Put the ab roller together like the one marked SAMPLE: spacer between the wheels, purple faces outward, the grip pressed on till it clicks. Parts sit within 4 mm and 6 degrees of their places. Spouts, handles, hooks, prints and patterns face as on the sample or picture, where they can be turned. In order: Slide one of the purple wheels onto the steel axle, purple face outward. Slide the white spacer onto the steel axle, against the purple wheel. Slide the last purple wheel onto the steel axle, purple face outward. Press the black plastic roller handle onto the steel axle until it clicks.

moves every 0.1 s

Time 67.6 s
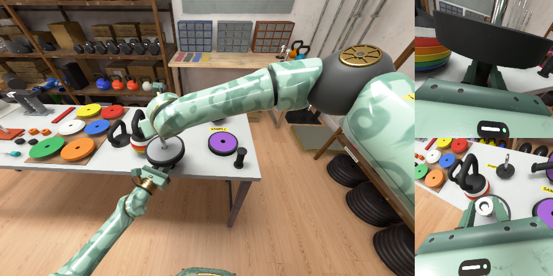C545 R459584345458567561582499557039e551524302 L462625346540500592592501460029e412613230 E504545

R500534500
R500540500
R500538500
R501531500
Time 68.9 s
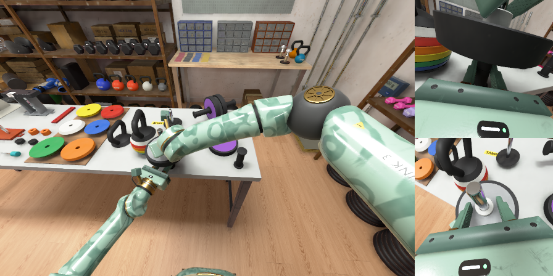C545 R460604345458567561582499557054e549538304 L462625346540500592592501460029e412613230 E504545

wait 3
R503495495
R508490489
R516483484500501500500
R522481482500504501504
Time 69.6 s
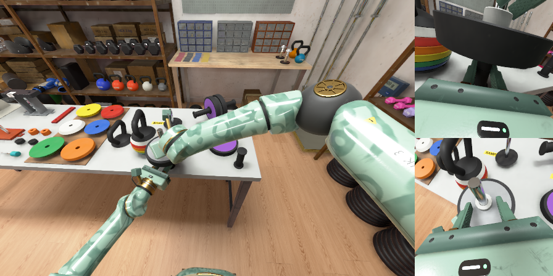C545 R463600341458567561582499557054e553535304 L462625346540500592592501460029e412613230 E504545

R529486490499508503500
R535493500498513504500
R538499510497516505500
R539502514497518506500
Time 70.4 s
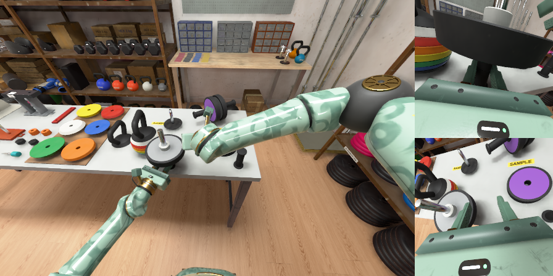C545 R491600348476566571597515518058e571535304 L462626346540500592592501461029e412613231 E504545

R523518529498519506500
R522519529498518506500
R521520529498518506500
R521520529498518507500
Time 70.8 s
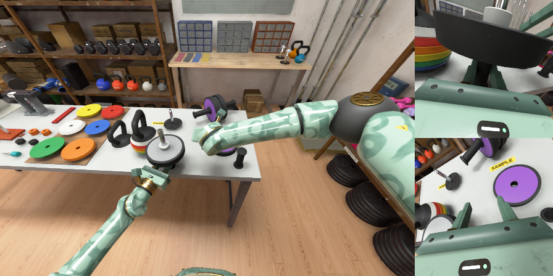C545 R500608360490567573597524491058e571543304 L462626346539500592592501461029e412613231 E504545

R520520529498518507500
R520520529498518506500
R520520528497518506500
R518518525498516506500
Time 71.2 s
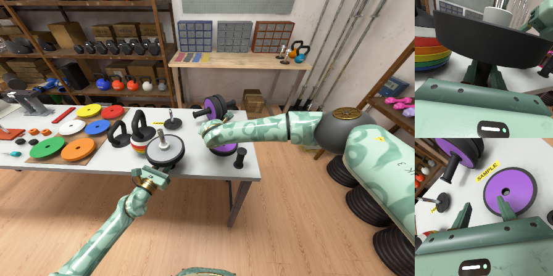C545 R509616372503569572588532466058e568550304 L462626346540500592592501460029e412613231 E504545

R513513519499512504500
R508508511499507502500
R504504505499504501500
R501501502
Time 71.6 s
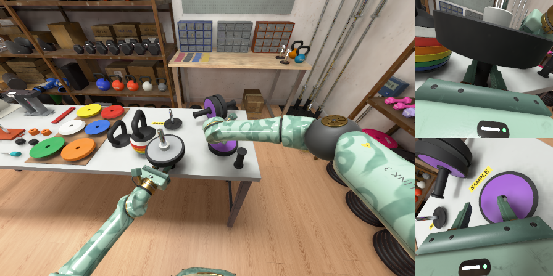C545 R513620378509571570582535454058e565554304 L462626346539500592592501461029e412613231 E504545

R500500501
hold
hold
hold
R500502502
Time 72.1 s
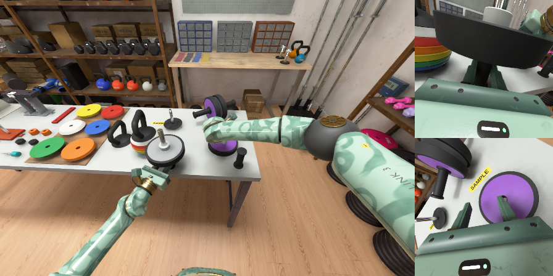C545 R513620378509571570582535454058e565554304 L462626346539500592592501461029e412613231 E504545

R500506504
R501512507
R501516508
R501516506
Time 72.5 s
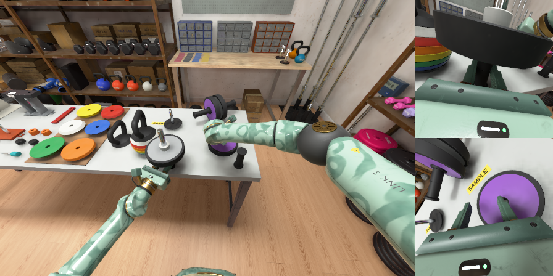C545 R514626381509571570582535454058e562557303 L462626346539500592592501461029e412613231 E504545

R500513504
R501510502
R500506501
hold
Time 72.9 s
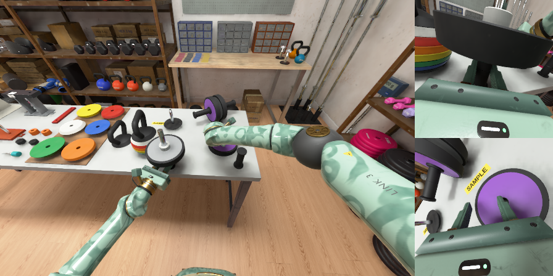C545 R514628382509570570582535454057e561560303 L462626347539500592592501461029e412613231 E504545

hold
R501502499
R502499499
R502499499500500501500
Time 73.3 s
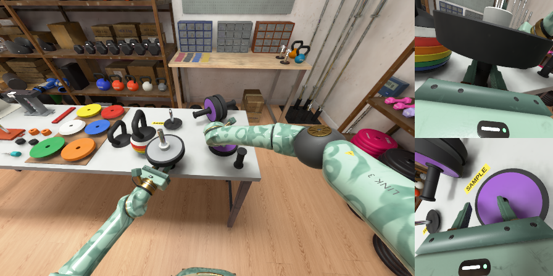C545 R514628381509571570582535454058e561559303 L462626346540500592592501460029e412613231 E504545

R502501500
R501503500
R500504499
R498503497500499500500
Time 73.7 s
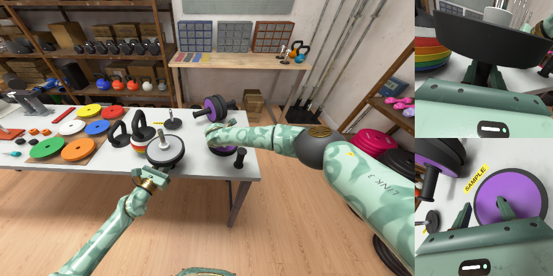C545 R514629381509571570582535454058e562560302 L462626346539500592592501461029e412613231 E504545

R496502495500497500500
R493500491500493500500e507495502
R488500486500490500500e510493502
R484500481500487500500
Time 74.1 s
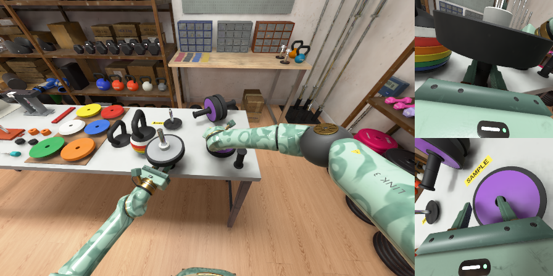C545 R511629376501570571586535464058e564558303 L462625346540500592592501460029e412613230 E504545

R482500477499485500500
R480501475499483500500
R480501473500483500500
R483501472500486500500
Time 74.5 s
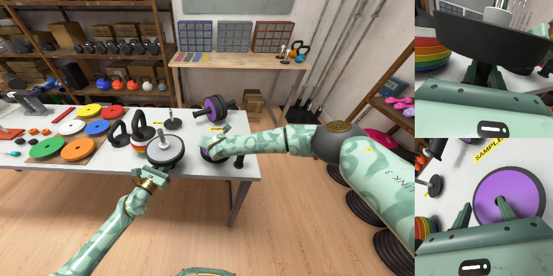C545 R503629366485571569593535485057e570556303 L462625346540500592592501460029e412613231 E504545

R487501472500489500500
R490501471500492501500
R493501470500494501500
R496501470
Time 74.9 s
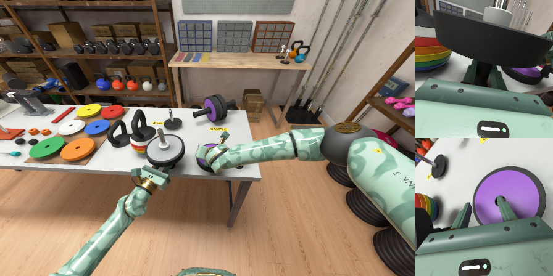C545 R499629353477570567593535495057e574557302 L462625346540500592592501460029e412613231 E504545

R498501472e505501499
R499501475
R499501480
R500501486
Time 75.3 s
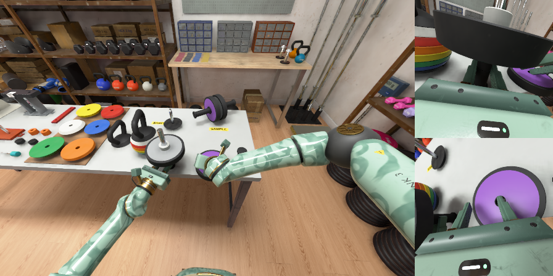C545 R499629343477570567593535495057e576557302 L462625346540500592592501460029e412613231 E504545

R500501492
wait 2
R500501500
hold
R500500500
R500497500
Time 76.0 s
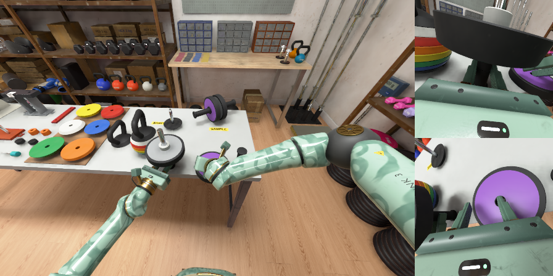C545 R499629342477570567593535495057e576558302 L462625346540500592592501461029e412613230 E504545

R500491501500501501500
R501484500501502503500
R501481497502503506500
R503484492504505509500
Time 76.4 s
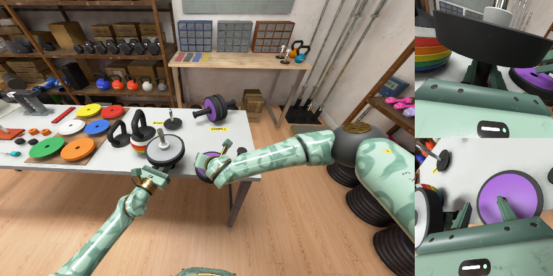C545 R499623341476569569592539493058e579556301 L462625346540500592592501460029e412613230 E504545

R505489488505506512500
R506493484506507515500
R507495482507508517500
R508497481507508517500
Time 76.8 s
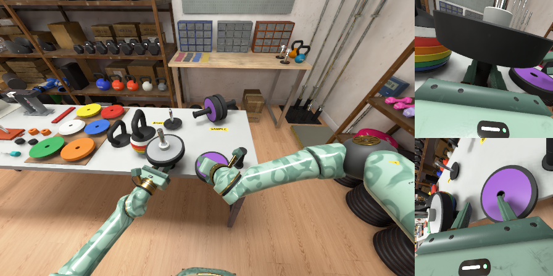C545 R501620335470557576581557488058e586564297 L462625346540500592592501460029e412613230 E504545

R508497481507508517500
R508497481507508516500e512528482
R508497481507509516500e510527482
R509497481507509517500
